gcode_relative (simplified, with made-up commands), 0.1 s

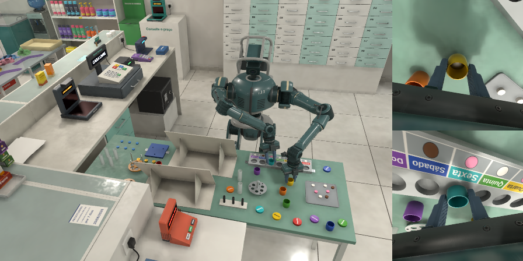R 383 163 38, 33 18 -93, -50 87 -1, 37. L 522 279 33, 0 1 -100, -42 91 1, 37. Base. Camera 1836 128 1335, -77 -23 -60, -25 97 -6

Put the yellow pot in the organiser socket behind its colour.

T1 G91 G1 X0.1 Y0.0 Z0.0 A0.1 B0.3 C0.0 S50.2
T2 G91 G1 X0.0 Y0.0 Z0.0 A0.0 B0.0 C0.0 S30.6
